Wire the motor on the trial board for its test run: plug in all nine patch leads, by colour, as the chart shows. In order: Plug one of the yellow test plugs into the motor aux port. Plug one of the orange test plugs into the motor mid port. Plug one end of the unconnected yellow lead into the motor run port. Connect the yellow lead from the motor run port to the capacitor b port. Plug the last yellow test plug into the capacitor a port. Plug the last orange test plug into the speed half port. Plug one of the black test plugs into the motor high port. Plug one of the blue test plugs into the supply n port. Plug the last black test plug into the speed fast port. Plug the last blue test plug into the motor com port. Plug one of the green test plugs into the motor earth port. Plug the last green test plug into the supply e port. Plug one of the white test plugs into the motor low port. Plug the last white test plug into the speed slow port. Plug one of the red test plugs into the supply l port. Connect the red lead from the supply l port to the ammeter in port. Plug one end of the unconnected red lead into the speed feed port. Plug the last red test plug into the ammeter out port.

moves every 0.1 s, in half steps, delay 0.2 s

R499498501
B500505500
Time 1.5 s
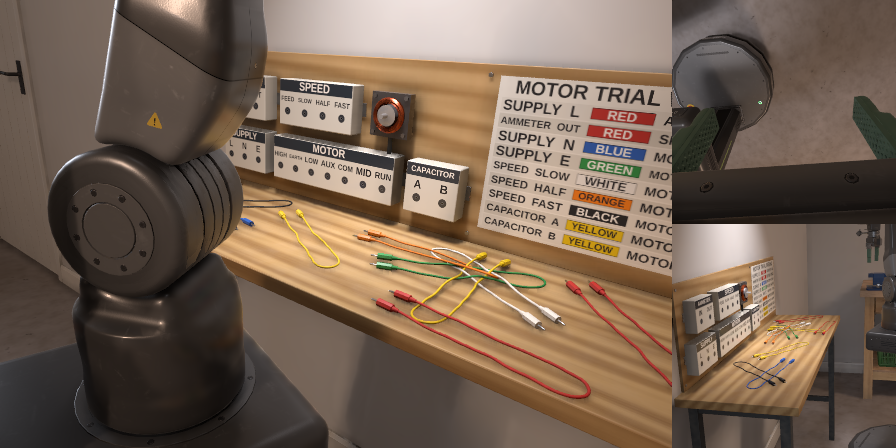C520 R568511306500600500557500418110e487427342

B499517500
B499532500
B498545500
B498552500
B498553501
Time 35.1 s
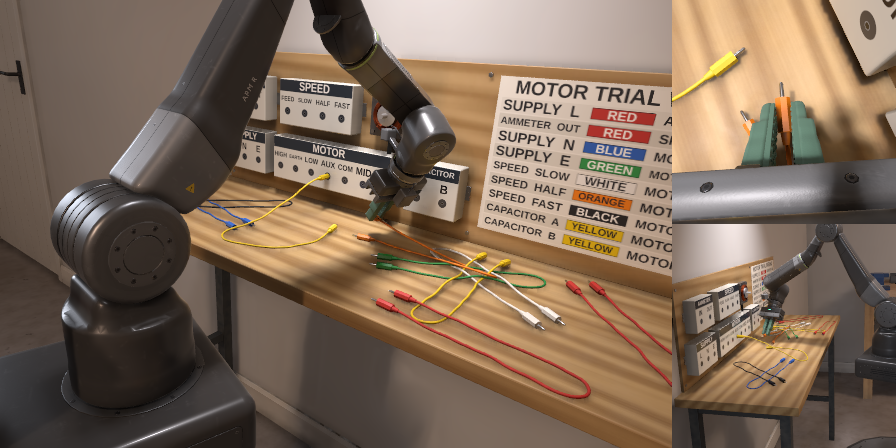C520 R524578487469582549584500554011e487464421

R467408490499538501500
R464408489500538500500
R464410489500536500500
R468416491500536500500
R475434499500538500500
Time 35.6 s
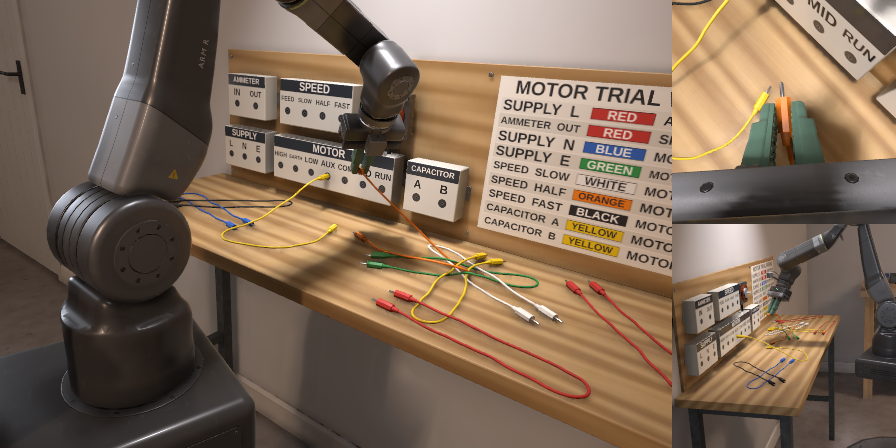C520 R515553485489582556598500520012e464449402

R481456509501538501500
R489482521501538501500
R500506530500538500500
R509534543500538500500
R517554552500540500500
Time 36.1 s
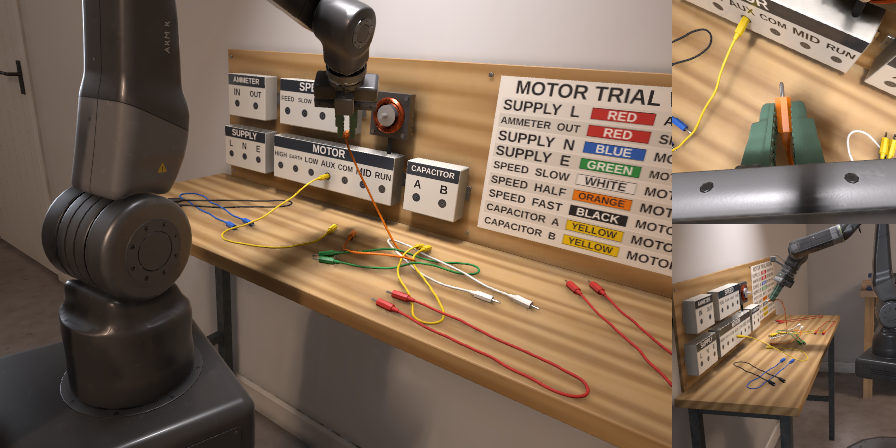C520 R509538486509582557599500485012e450445391

R521568556500540500500
R521574556500538500500
R518578551501532499500
R516580542503526500500
R510574523503516500500
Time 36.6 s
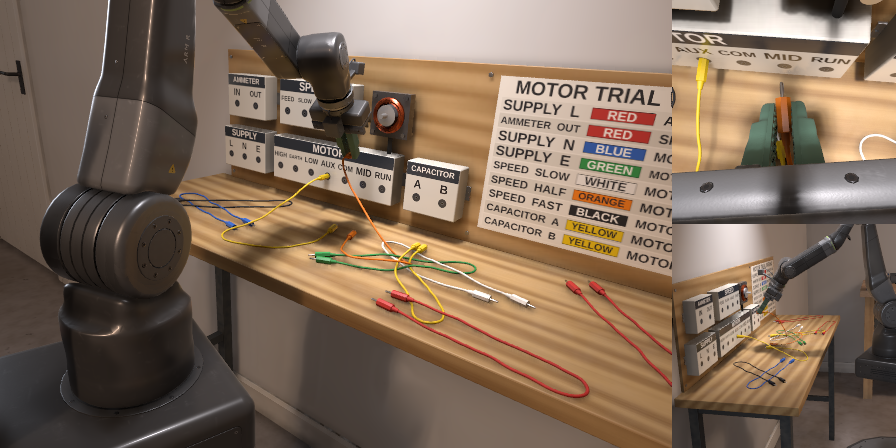C520 R513552500528583549587500450012e455450409

R507562507
R503534500
R502510496
hold
R500498497
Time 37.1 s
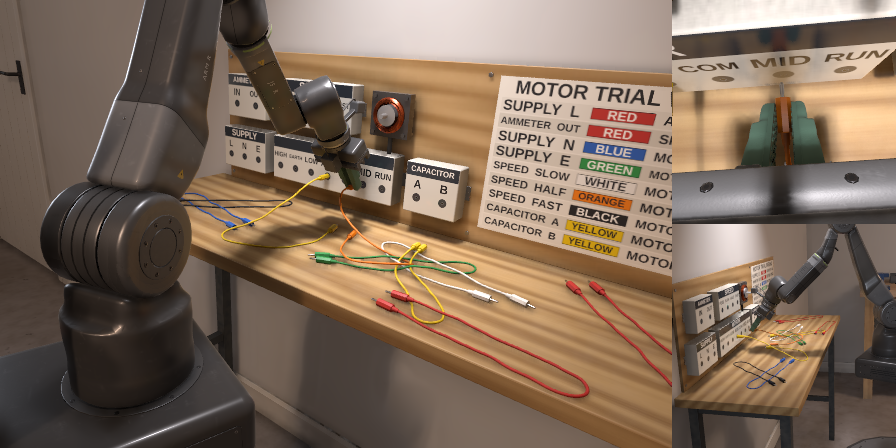C520 R515570507534582546580500440012e461457425

hold
R500498497500502500500
R503498500499504501500
R505498503497504500500
R508498506
